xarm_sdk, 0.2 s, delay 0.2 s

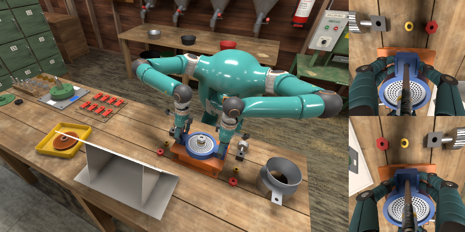R 496 -96 105, -1 -1 -100, -100 0 1, 44, tips 0 -30 145, 12 31 147, -12 31 147. L 496 94 104, 0 0 -100, 100 0 0, 44, tips 0 31 145, 12 -31 147, -12 -31 147. Base. Camera 1025 134 726, -68 -34 -66, -44 90 -1
right.set_servo_cartesian([496.3, -95.6, 104.9, 179.6, -0.5, -89.8])
right.set_gripper_position(297)
right.move_thumb(0.0, -30.3, 145.2)
right.move_index(11.5, 30.9, 146.5)
right.move_middle(-11.5, 30.8, 146.5)
left.set_servo_cartesian([496.0, 93.8, 104.2, 179.9, 0.0, 89.9])
left.set_gripper_position(298)
left.move_thumb(0.0, 30.8, 145.1)
left.move_index(11.5, -30.6, 146.5)
left.move_middle(-11.5, -30.6, 146.6)
base.move(0.0, 0.0, 0.0)

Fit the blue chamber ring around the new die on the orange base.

right.set_servo_cartesian([496.2, -99.7, 107.3, 179.6, -0.5, -90.3])
right.set_gripper_position(388)
right.move_thumb(0.0, -38.1, 145.1)
right.move_index(11.5, 36.6, 146.5)
right.move_middle(-11.5, 36.6, 146.5)
left.set_servo_cartesian([496.6, 97.9, 106.7, 179.9, 0.0, 89.5])
left.set_gripper_position(388)
left.move_thumb(0.0, 37.4, 145.0)
left.move_index(11.5, -38.0, 146.5)
left.move_middle(-11.5, -37.9, 146.6)
base.move(-0.1, 0.1, 0.0)
